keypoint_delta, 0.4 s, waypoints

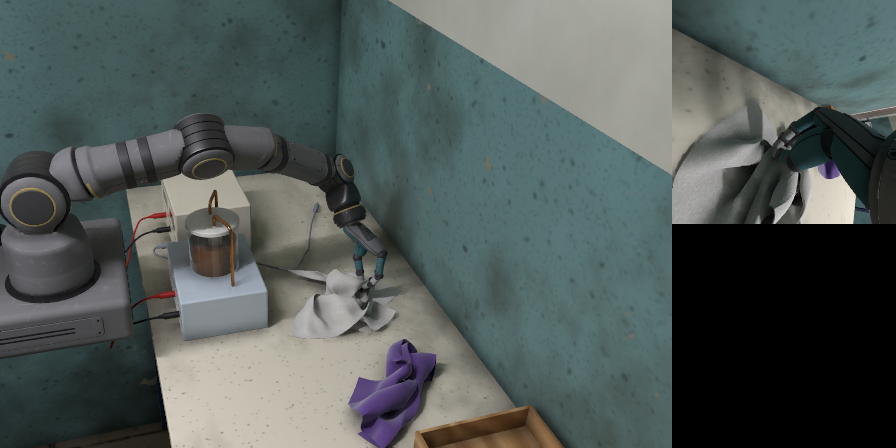R 84 796 1167, -17 96 -23, 85 2 -53, 0, tips 11 35 103, 17 46 104, 3 48 106. Base. Camera 836, 2 50 87, 100 -4 0

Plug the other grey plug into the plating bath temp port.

R504502496500499499500499499t506533480i499478487m501486492 B500500500
